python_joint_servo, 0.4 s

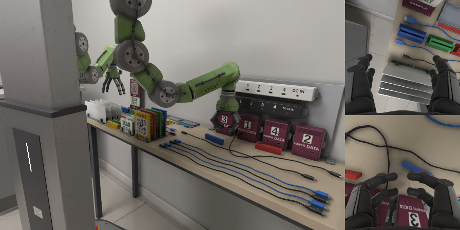R joints 38 -1 32 79 127 139 -3, 414 -452 62, 2 -1 -100, -4 100 -1, 17, tips 18 -16 131, 18 17 130, -18 17 130, -18 -17 131. L joints 17 46 -27 101 75 -165 149, 559 341 143, 2 1 -100, 1 -100 -1, 126, tips 18 74 147, 18 -74 147, -18 -74 147, -18 74 147. Torso joints 733. Base. Camera -489 -654 367, 86 45 -26, 47 -88 2
right.servo_j([0.659, -0.017, 0.551, 1.383, 2.222, 2.428, -0.054])
right.gripper.move(0.017)
right.move_thumb(0.018, -0.016, 0.131)
right.move_index(0.018, 0.017, 0.130)
right.move_middle(-0.018, 0.017, 0.130)
right.move_ring(-0.018, -0.017, 0.131)
left.servo_j([0.292, 0.805, -0.477, 1.763, 1.311, -2.880, 2.604])
left.gripper.move(0.126)
left.move_thumb(0.018, 0.074, 0.147)
left.move_index(0.018, -0.074, 0.147)
left.move_middle(-0.018, -0.074, 0.147)
left.move_ring(-0.018, 0.074, 0.147)
torso.move(0.733)
base.move(0.000, 0.000, 0.000)

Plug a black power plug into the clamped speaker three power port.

right.servo_j([0.531, -0.184, 0.657, 1.455, 2.197, 2.469, -0.392])
right.move_index(0.018, 0.018, 0.130)
right.move_ring(-0.018, -0.017, 0.130)
